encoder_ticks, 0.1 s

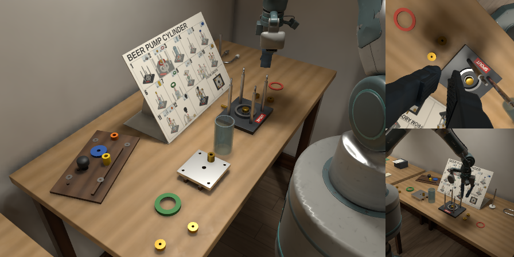R joints 38 38 99 0 43 -70, 478 -346 171, 0 1 -100, -52 85 1, 14. Torso joints 265. Base. Camera -9 567 695, 52 -58 -62, -75 -66 0
2478,2477,3179,2053,2539,1256,14,265,0,0,2048

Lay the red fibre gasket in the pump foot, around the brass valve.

2500,2525,3133,2049,2535,1479,9,265,0,0,2048
